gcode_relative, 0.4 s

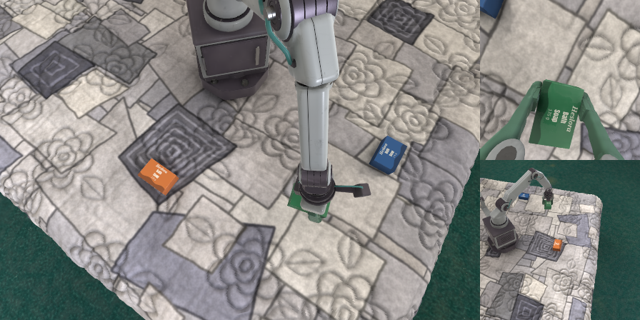R 489 128 79, 11 26 -96, 86 -52 -4, 59. Camera 564 -63 696, -34 4 -94, 18 98 -3

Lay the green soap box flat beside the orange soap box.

G91 G1 X-18.6 Y-103.0 Z7.0 A1.2 B0.7 C11.8 S53.3
